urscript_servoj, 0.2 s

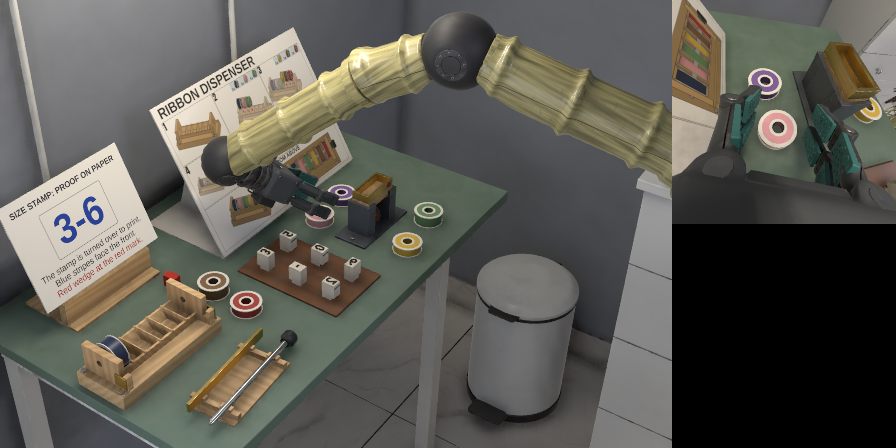R joints 114 20 -7 61 -40 -90 -38, 746 -637 60, -68 -41 -61, -52 85 0, 63. Torso joints 562. Camera 754 986 1153, -2 -81 -58, -100 3 0
servoj([1.9883, 0.3529, -0.1199, 1.0686, -0.7061, -1.5794, -0.6552])
rq_move(112)
set_torso([0.562])

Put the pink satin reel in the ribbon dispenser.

servoj([1.9889, 0.3542, -0.1204, 1.0710, -0.7066, -1.5758, -0.6550])
